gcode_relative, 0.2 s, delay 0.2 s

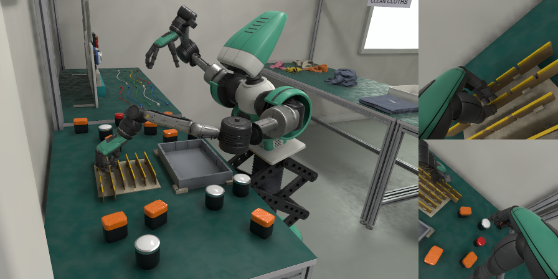R 423 -197 337, 0 0 -100, 100 0 0, 96, tips 15 -12 123, 21 106 124, 4 106 125, -13 107 122, -28 104 102. L 709 50 41, 0 1 -100, -100 9 0, 0, tips 15 -39 125, 24 -53 126, 7 -54 126, -10 -40 66, -22 -39 60. Camera 864 1050 590, -43 -81 -40, -89 45 5

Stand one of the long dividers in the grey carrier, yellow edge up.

T2 G91 G1 X0.3 Y-0.1 Z3.3
T2 M100 (thumb) 0.0 -1.6 -0.3
T2 M100 (index) -0.5 1.6 -0.2
T2 M100 (middle) -0.1 1.1 -0.2
T2 M100 (ring) 0.0 0.0 -1.3
T2 M100 (little) 0.1 0.0 -1.3
